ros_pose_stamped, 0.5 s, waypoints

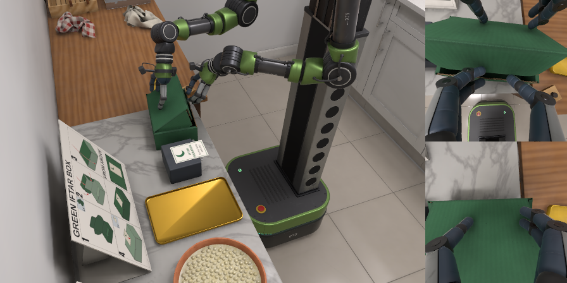R 562 -41 953, 25 -9 -96, -5 -100 7, 80, tips 0 -49 145, 12 48 146, -12 48 146. L 442 -15 945, 59 -6 -81, -10 -99 0, 36, tips 0 27 146, 12 -26 146, -12 -26 146. Base. Camera 753 1055 1837, -24 -65 -72, -94 35 0
right_pose: {position: {x: 0.5622, y: -0.0412, z: 0.9531}, orientation: {x: 0.991, y: -0.021, z: 0.127, w: 0.040}}
right_gripper: {position: 0.0803}
right_thumb: {thumb_x: 0.0000, thumb_y: -0.0492, thumb_z: 0.1453}
right_index: {index_x: 0.0115, index_y: 0.0483, index_z: 0.1464}
right_middle: {middle_x: -0.0115, middle_y: 0.0482, middle_z: 0.1464}
left_pose: {position: {x: 0.4422, y: -0.0147, z: 0.9450}, orientation: {x: 0.949, y: -0.050, z: 0.310, w: 0.016}}
left_gripper: {position: 0.0361}
left_thumb: {thumb_x: 0.0000, thumb_y: 0.0271, thumb_z: 0.1455}
left_index: {index_x: 0.0115, index_y: -0.0261, index_z: 0.1464}
left_middle: {middle_x: -0.0115, middle_y: -0.0261, middle_z: 0.1464}
base: {forward: 0.0000, left: 0.0000, turn_left: 0.000}

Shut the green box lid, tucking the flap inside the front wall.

right_pose: {position: {x: 0.5596, y: -0.0424, z: 0.9471}, orientation: {x: 0.991, y: -0.019, z: 0.126, w: 0.043}}
right_gripper: {position: 0.0809}
right_thumb: {thumb_x: 0.0000, thumb_y: -0.0488, thumb_z: 0.1454}
right_index: {index_x: 0.0115, index_y: 0.0488, index_z: 0.1464}
right_middle: {middle_x: -0.0115, middle_y: 0.0479, middle_z: 0.1464}
left_pose: {position: {x: 0.4422, y: -0.0147, z: 0.9370}, orientation: {x: 0.953, y: -0.052, z: 0.297, w: 0.016}}
left_gripper: {position: 0.0369}
left_thumb: {thumb_x: 0.0000, thumb_y: 0.0272, thumb_z: 0.1456}
left_index: {index_x: 0.0115, index_y: -0.0281, index_z: 0.1471}
left_middle: {middle_x: -0.0115, middle_y: -0.0267, middle_z: 0.1463}
base: {forward: 0.0004, left: -0.0005, turn_left: -0.001}
